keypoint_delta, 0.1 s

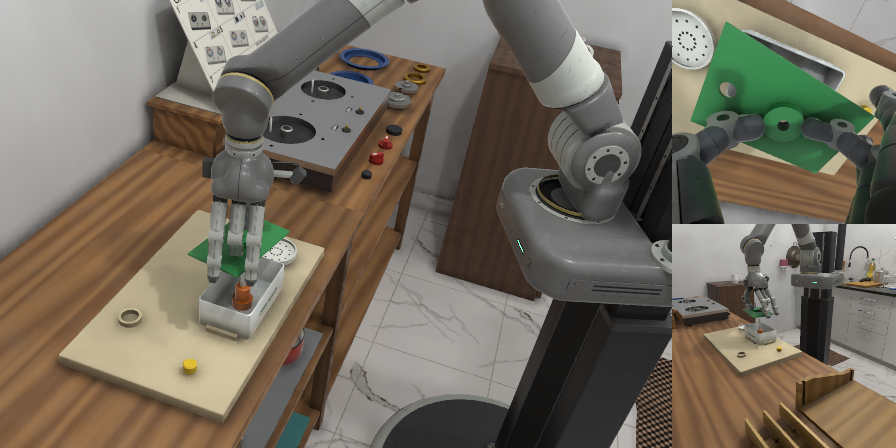R -83 719 947, 0 100 -3, -1 -3 -100, 34, tips 0 -30 158, 30 94 176, 0 27 160, -30 94 176. Camera 893, 7 57 82, 99 -12 0

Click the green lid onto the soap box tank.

R507513496496500486507501515t500508497i500501500m500486495r500501500
